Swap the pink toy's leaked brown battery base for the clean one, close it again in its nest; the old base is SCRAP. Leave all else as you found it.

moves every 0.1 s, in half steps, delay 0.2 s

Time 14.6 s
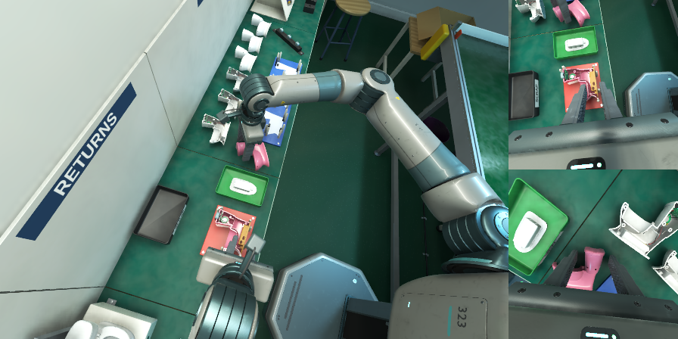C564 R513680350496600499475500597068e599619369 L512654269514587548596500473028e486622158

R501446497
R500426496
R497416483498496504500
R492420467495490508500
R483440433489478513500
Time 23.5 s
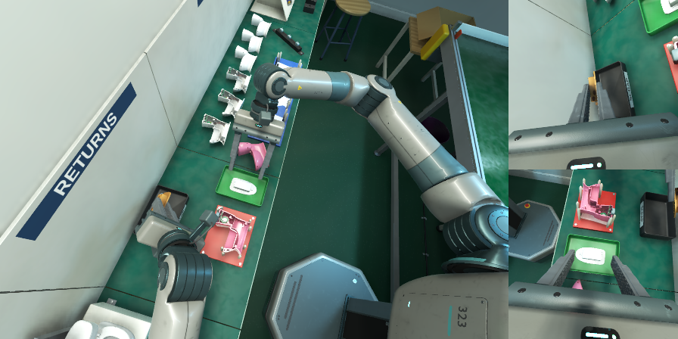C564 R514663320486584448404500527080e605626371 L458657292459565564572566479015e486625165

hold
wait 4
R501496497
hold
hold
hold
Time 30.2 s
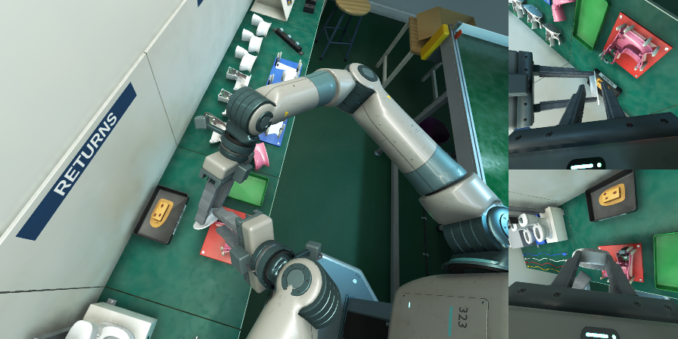C564 R490644283471581449550558565053e580610359 L496641280452572551520565427034e488596171

L490516511
hold
hold
hold
L501498497500500500466
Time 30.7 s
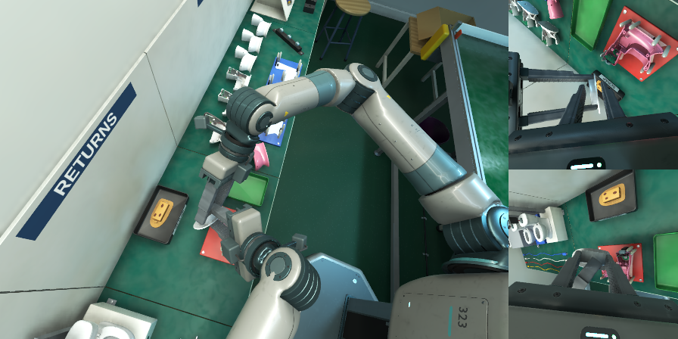C564 R490644283471581449550558565053e580610360 L493645283452571551519565427034e488599173

R502498499502500499500
hold
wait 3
R502498499500500500515
hold
hold
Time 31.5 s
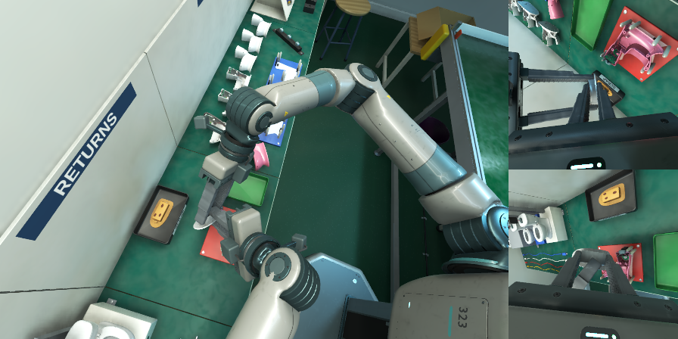C564 R490644283472581449550558565053e580609359 L493645283452571551520566427015e488599173

hold
R502494499
R505486504
R510474513
R516460523501498502500
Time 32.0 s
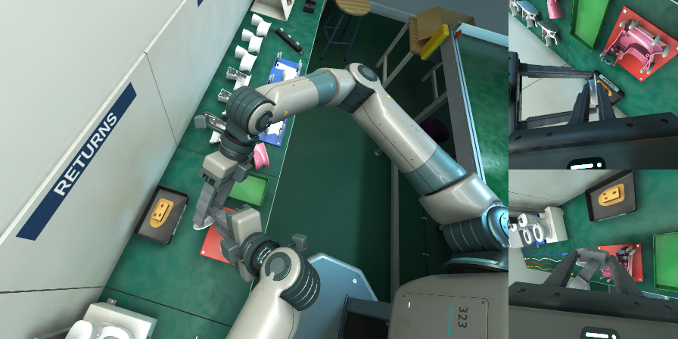C564 R490644283472581449550558565068e580609360 L493645283452571551520565427015e488599173

R521458534503492505500 L503498498
R523466545508480514500 L503498498501498497500
R524486551512468523500 L509500495501494490500
R523506554516456530500 L515502493502488480500
R524520558519448535500 L523506491504480467500
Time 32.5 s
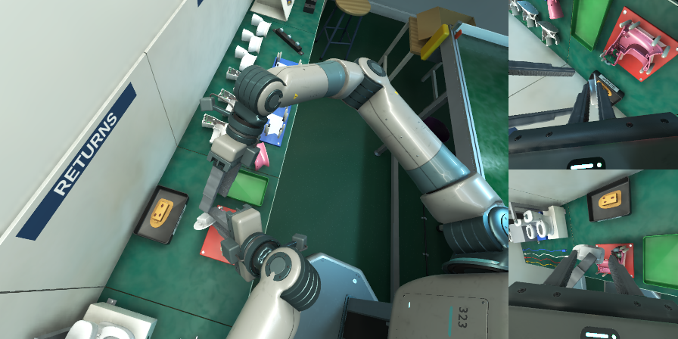C564 R494637291471581450539558571068e586607363 L494645283453572551522565427015e488599173

R524524558520444537500 L532510487505474455500e499514503
R521526550520444540500 L538512486504468446500
R516526537520444540500 L543510486507466442500
R510526513520444540500 L543510486506464440500
R501528483521444539500 L543510486505464439500
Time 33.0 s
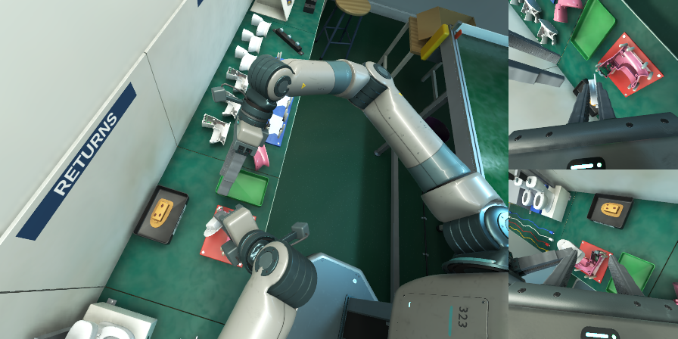C564 R498641303469580449496553585068e593613367 L499647281467583546551556435015e487601173

R496530458521444539500 L543508486505464439500
R491532442520444540500 L544508487506466438500
R487532437520444540500 L544508487507466442500
R488532435520444540500 L540512489506468445500
R489534439518446538500 L534520491505474455500
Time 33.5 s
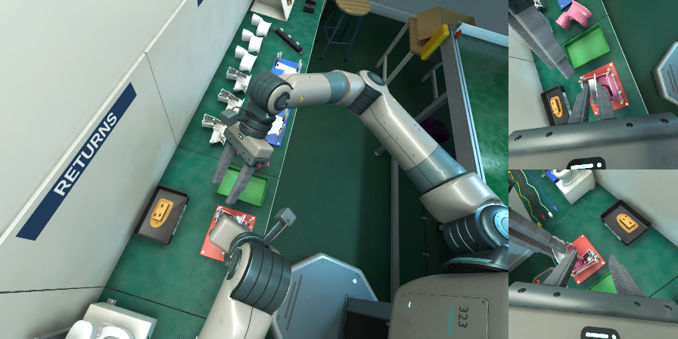C564 R498648297467578447447531579068e594620367 L509650279496589545586526456015e487609171

R491536442517450536500e473530483 L525526494504480465500
R492544453515460528500e480528486 L516528495501488478500
R495554465510472520500 L510524496501494490500
R500558481506484510500 L505518497501498497500
R500552493
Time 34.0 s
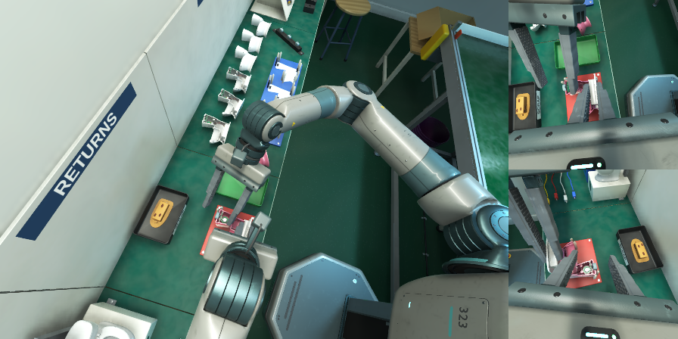C564 R495657285467577445417504555068e589627364 L514655278514587548596500472015e486620167

R501542497
R501530497
R502526499
R502528499
R502532499
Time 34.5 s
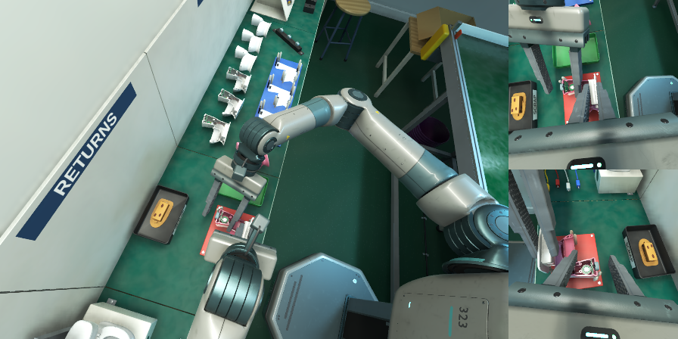C564 R495667284467577445414500551068e589632363 L515657277514587548596500473015e486622166

R502538499
R502538499
hold
hold
R502536499508500502500
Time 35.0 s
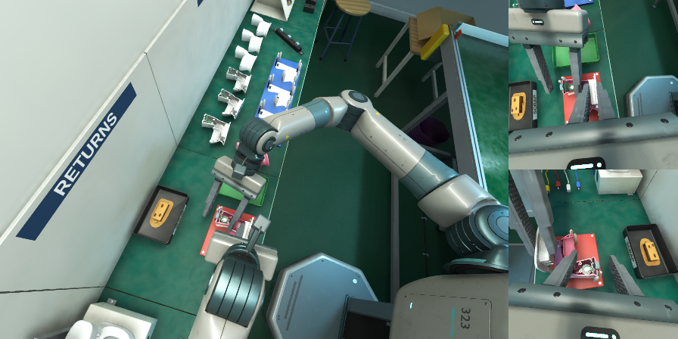C564 R495668284468575442414502551067e590634363 L515656277514587548596500473015e486622166

hold
hold
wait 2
L497498499
hold
L498498501
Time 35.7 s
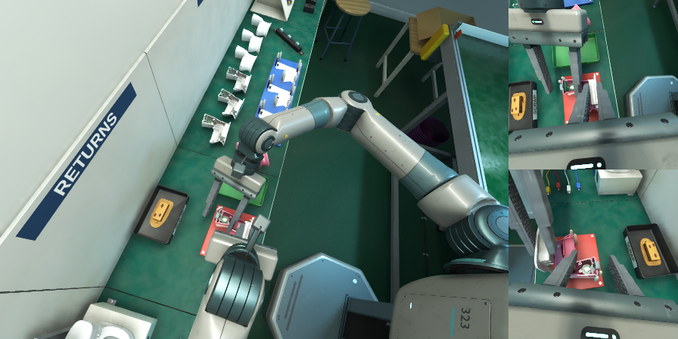C564 R495668284468574441414503551068e590635363 L515656277514587548596500473015e486622166

hold
hold
hold
L499508498
L501516497499500498500
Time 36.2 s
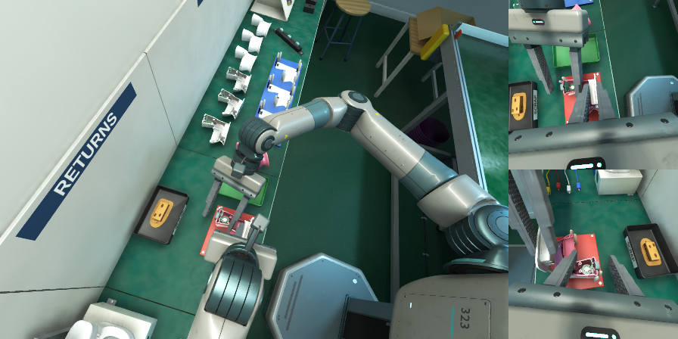C564 R495668284468574441414503551068e590635363 L514656278514587548596500473015e486622166

L501528497
L501532497501500497500
L499532498
L499528498
L502526499
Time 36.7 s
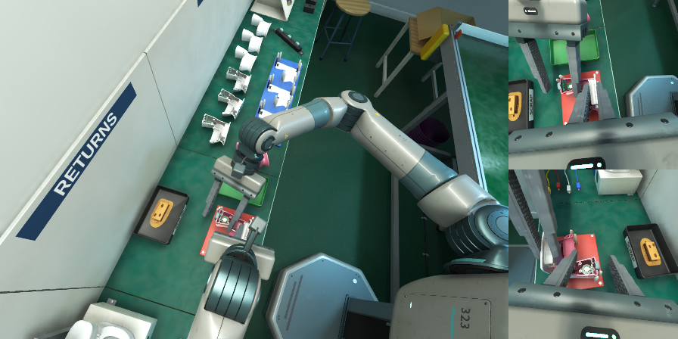C564 R495668284468575441414503551068e590635363 L514662277514586548596499473015e487626165

L502524499
L502522499
L501516497
L501510497
hold
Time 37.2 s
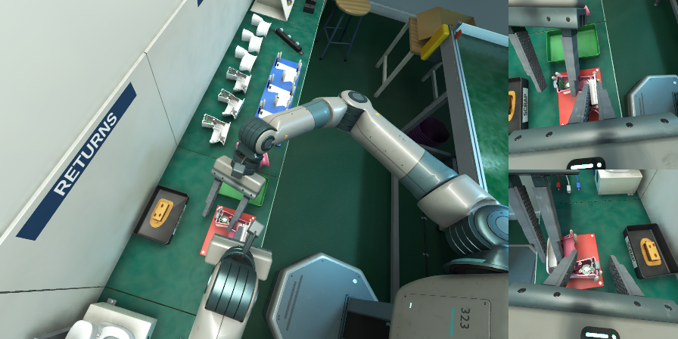C564 R495668284468575441414503551068e590635363 L514667277514586548596499473015e487629164

hold
hold
L500500500500500500500
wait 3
L499500498500500500510
L499500498500500500507
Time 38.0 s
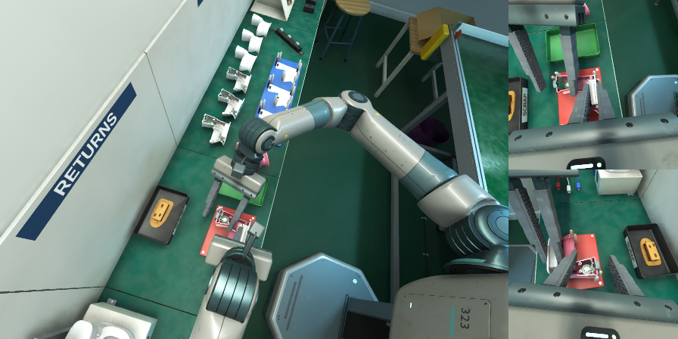C564 R495668284468575441414503551068e590635363 L514667277514586549596500473015e487629164

hold
hold
L500500500499500498500
hold
L501500497499500498500
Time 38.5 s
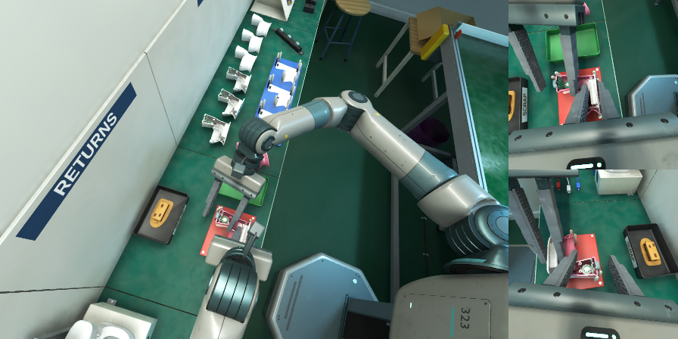C564 R495668284468575442414503551068e590635363 L514667277514586549596500473022e487629164

L499498494499500498500
L498496492
L499494494
L500494496
hold
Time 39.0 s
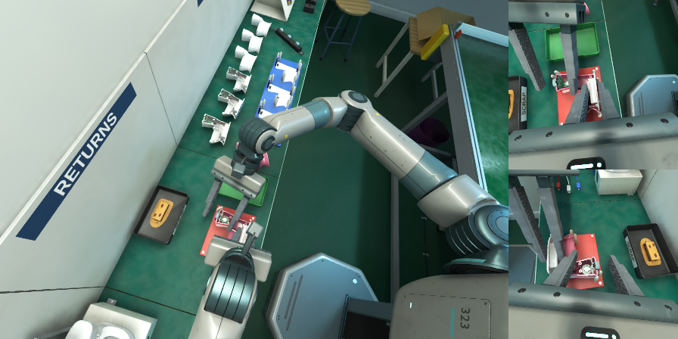C564 R495668284468575442414503551067e590635363 L514667276515587548596499473022e487629164

hold
L499500498
hold
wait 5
L499502498500500500478
hold
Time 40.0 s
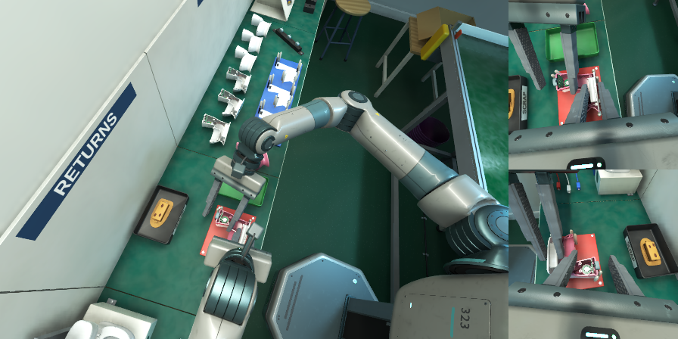C564 R495668284468575442414503551067e590635363 L514666276515587548596499473022e487629164

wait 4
L502504499
L502508499
L502516499
L502530499
L502540499
L502542499
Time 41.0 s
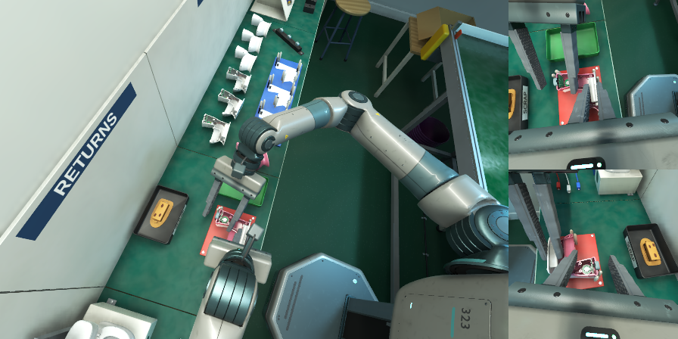C564 R495668284468575442414503551067e590635363 L514666276514586549596500473015e487629163

hold
L502532499
L502520499
L502510499
L502504499
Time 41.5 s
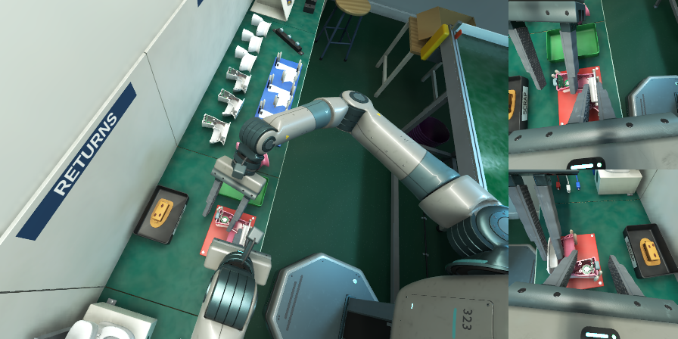C564 R495668284468575442414503551067e590635363 L514667276514585550596500473015e487630162

L502502499
hold
hold
L502502499496500498513
hold
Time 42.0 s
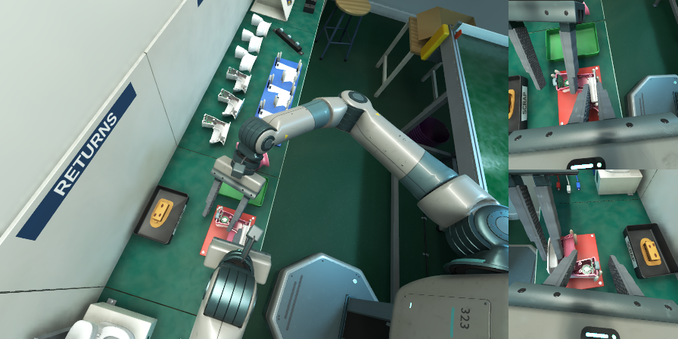C564 R495668284468575442414503551068e590635363 L514667276514586549596500473015e487630163

L500502500497500499500
hold
L499496498
L498488497
L498474492
